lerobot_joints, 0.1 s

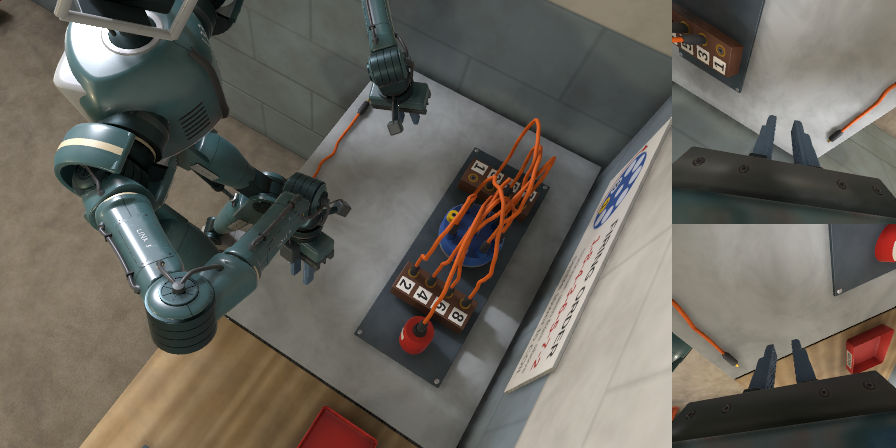R joints 117 45 -124 125 91 -85 15, 366 -239 113, 3 -32 -95, 87 -46 18, 22. L joints 105 29 -106 101 81 -86 -24, 507 143 147, 28 22 -93, -96 12 -26, 22. Torso joints 330. Base. Camera 481 -600 1139, -6 42 -90, 98 21 3
{"right_j1.pos": 117.0, "right_j2.pos": 44.6, "right_j3.pos": -124.0, "right_j4.pos": 125.5, "right_j5.pos": 91.1, "right_j6.pos": -85.1, "right_j7.pos": 14.9, "right_grip.pos": 20, "left_j1.pos": 104.9, "left_j2.pos": 29.4, "left_j3.pos": -105.9, "left_j4.pos": 100.6, "left_j5.pos": 81.2, "left_j6.pos": -86.0, "left_j7.pos": -24.0, "left_grip.pos": 20, "t1.pos": 330.3, "forward.pos": 0.0, "left.pos": 0.0, "turn_left.pos": 0.0}

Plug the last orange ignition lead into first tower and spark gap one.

{"right_j1.pos": 112.4, "right_j2.pos": 33.6, "right_j3.pos": -124.6, "right_j4.pos": 128.2, "right_j5.pos": 96.3, "right_j6.pos": -91.0, "right_j7.pos": 22.3, "right_grip.pos": 20, "left_j1.pos": 105.2, "left_j2.pos": 28.7, "left_j3.pos": -112.2, "left_j4.pos": 111.2, "left_j5.pos": 77.0, "left_j6.pos": -94.2, "left_j7.pos": -19.5, "left_grip.pos": 20, "t1.pos": 330.4, "forward.pos": 0.2, "left.pos": 0.1, "turn_left.pos": 0.0}
